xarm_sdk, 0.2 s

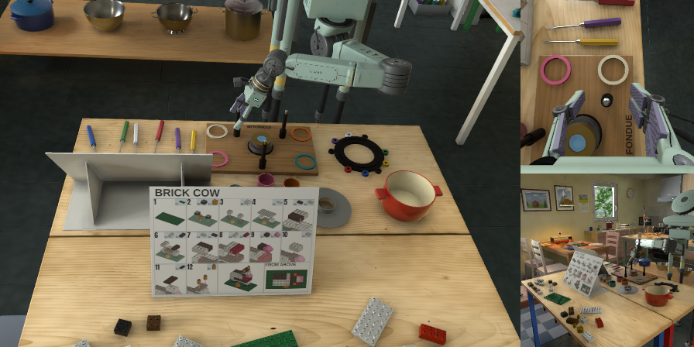R 470 -339 97, 0 -43 -90, -100 3 -2, 73. Base. Camera 1750 -464 1139, -69 12 -71, 8 99 9
arm.set_servo_cartesian([470.0, -339.5, 96.8, -178.9, -25.6, -92.0])
arm.set_gripper_position(518)
base.move(0.0, 0.0, 0.0)

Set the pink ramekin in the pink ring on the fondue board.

arm.set_servo_cartesian([470.3, -336.8, 101.8, -178.9, -25.6, -92.0])
base.move(-0.1, -0.2, 0.0)
